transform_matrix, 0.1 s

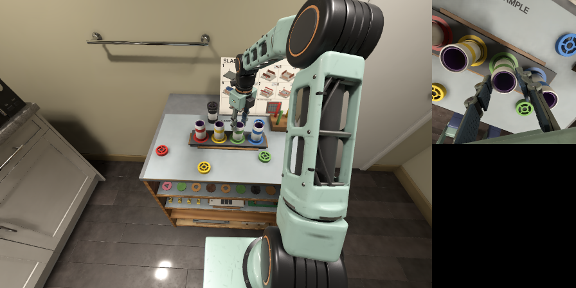R 576 41 126, 0 0 -100, 65 -76 0, 48. Base. Camera -3 136 686, 64 1 -77, 2 -100 0
matrix: 0.764 0.646 -0.001 0.576 0.646 -0.764 -0.004 0.041 -0.003 0.002 -1.000 0.126; gripper: 0.048
base: 0.000 0.000 0.000

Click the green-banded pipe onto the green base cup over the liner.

matrix: 0.763 0.646 -0.005 0.576 0.646 -0.763 -0.004 0.041 -0.006 0.000 -1.000 0.124; gripper: 0.059
